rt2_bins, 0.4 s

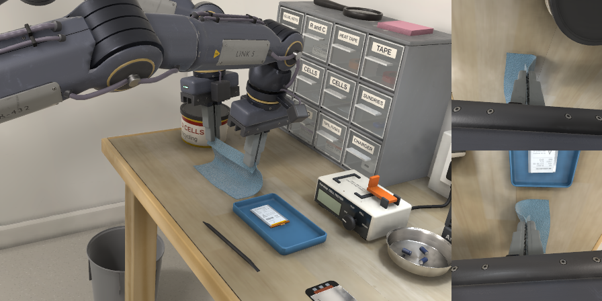R 692 -84 830, 2 15 -99, -99 -14 -4, 2. L 675 38 831, 6 -14 -99, 99 14 4, 2. Camera 199 -772 1234, 48 77 -42, 86 -50 9

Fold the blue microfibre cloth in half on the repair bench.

0 129 128 120 128 128 128 245 129 128 121 128 128 128 255
